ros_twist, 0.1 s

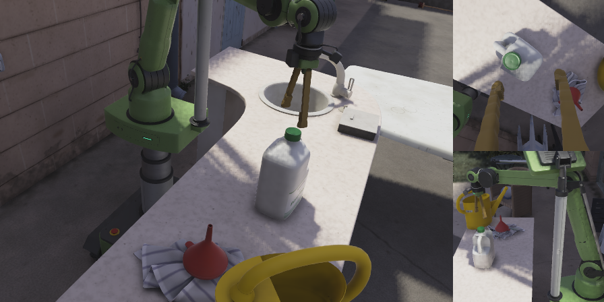R 340 677 352, 0 0 -100, 76 65 0, 96. Camera 1237 869 823, -76 -32 -56, -44 90 9

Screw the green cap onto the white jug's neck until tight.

finished: true
